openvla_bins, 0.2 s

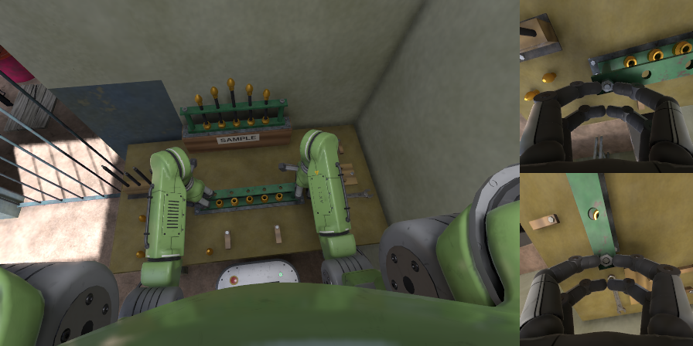R 145 46 816, -1 44 90, 12 -89 43, 14, tips 19 -15 131, 18 15 131, -18 8 128, -18 -7 128. L -209 93 792, 1 43 90, 99 14 -8, 13, tips 18 15 131, 18 -14 130, -18 -8 129, -18 8 129. Base. Camera 878, 0 -43 -90

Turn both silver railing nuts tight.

127 123 130 128 93 55 38 128 126 128 128 131 128 128 132 128 128 124 128 134 127 128 128 93 55 45 128 132 128 128 124 128 128 121 129 128 135 129 128 128 128
